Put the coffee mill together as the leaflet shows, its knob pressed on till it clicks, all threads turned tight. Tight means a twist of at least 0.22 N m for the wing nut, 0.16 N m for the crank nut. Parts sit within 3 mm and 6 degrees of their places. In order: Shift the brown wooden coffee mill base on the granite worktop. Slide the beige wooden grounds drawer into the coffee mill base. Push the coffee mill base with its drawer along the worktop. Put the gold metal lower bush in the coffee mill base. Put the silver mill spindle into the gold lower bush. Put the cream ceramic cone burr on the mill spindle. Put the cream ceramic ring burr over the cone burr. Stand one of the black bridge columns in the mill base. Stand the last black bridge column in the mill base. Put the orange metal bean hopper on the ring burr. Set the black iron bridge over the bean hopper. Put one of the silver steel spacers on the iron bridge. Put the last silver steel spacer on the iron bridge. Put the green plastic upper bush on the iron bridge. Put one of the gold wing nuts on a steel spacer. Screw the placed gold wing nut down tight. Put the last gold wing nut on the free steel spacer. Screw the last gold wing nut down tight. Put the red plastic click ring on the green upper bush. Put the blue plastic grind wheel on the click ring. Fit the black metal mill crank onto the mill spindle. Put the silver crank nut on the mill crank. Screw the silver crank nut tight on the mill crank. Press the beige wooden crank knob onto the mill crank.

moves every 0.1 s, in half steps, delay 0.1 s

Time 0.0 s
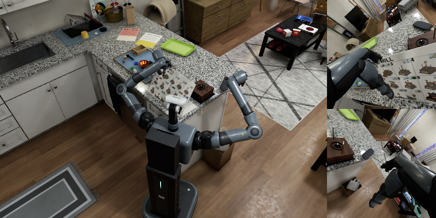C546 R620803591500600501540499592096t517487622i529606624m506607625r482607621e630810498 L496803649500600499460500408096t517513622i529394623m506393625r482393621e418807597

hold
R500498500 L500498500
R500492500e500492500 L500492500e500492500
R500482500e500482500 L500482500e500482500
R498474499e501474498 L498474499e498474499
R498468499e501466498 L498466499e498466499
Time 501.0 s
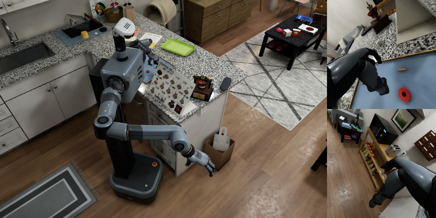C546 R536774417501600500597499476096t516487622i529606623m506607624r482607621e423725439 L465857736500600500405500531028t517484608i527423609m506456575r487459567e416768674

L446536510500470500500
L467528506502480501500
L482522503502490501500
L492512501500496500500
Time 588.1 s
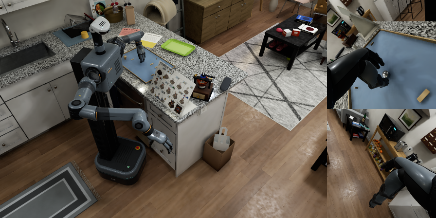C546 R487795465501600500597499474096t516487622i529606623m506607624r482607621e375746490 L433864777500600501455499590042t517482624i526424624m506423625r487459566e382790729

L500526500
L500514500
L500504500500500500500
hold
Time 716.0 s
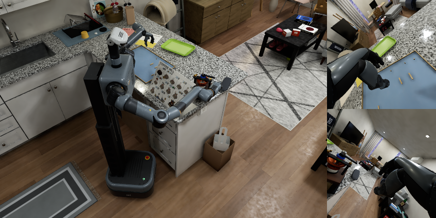C546 R585803590535582546549442565040t517518624i526575625m506575625r487540566e486777498 L456812763500600500432500427049t517486624i527420625m506420625r487459567e386796682

L414536549500484500500
L414538546500484500500
L412540545502484501500
L412542542502484501500
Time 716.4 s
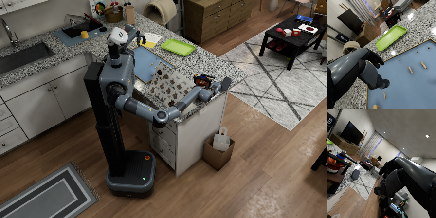C546 R585803590535582546549442565040t517518624i526575625m506575625r487540566e486777498 L436820774500600500441500419049t517486624i527420625m506420625r487459567e383796679

L413544540500484500500
L413546538500484500500
L414548536502484501500
L415554535502484501500
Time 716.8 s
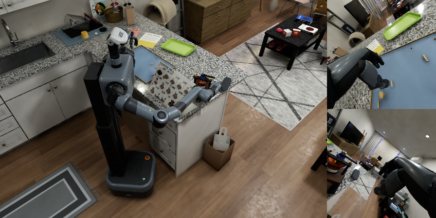C546 R585803590535582546549442565040t517518624i526575625m506575625r487540566e486777498 L416830783500600500451500413049t517486624i527420625m506420625r487459567e381796678

L420558533502482501500
L425562529502482501500
L431568524502484501500
L449566518502488501500
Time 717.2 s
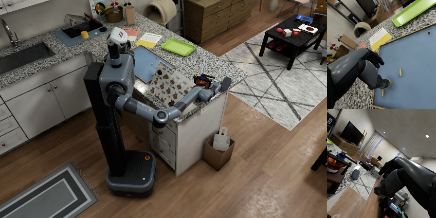C546 R585803590535581546549442565040t517518624i526575625m506575625r487540566e486777498 L399843790500600500463500407049t517486624i527420625m506420625r487459567e383796679

L467558512
L482544506502496501500
L492530504
L497516500
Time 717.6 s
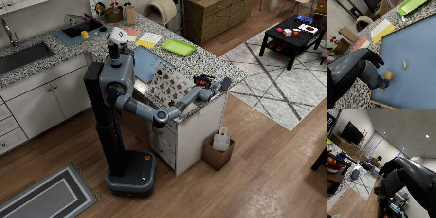C546 R585803590535582546549442565040t517518624i526575625m506575625r487540566e486777498 L392855793499600500468500405049t517486624i527420625m506420625r487459567e387797682

L500506500
hold
hold
L502506501
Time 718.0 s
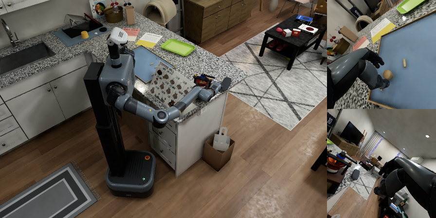C546 R585803590535582546549442565040t517518624i526575625m506575625r487540566e486777498 L391857793499600501468500405049t517486624i527420625m506420625r487459567e388797682

L503516503501500498500
L503526503
L500532500
L500526500
